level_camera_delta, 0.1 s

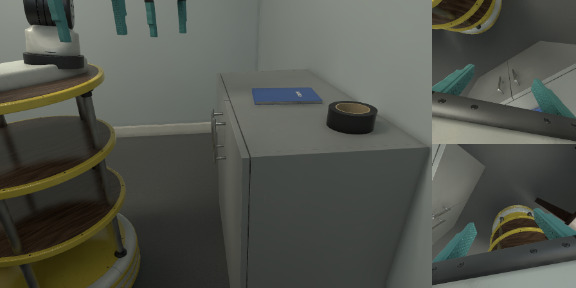R -238 58 628, 1 100 0, -64 0 -77, 110. L -152 99 1023, 0 100 0, 66 0 76, 110. Camera 1114, -1 44 90, 100 2 0

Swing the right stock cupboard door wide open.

R513526522500491495487 L501500500500500500500
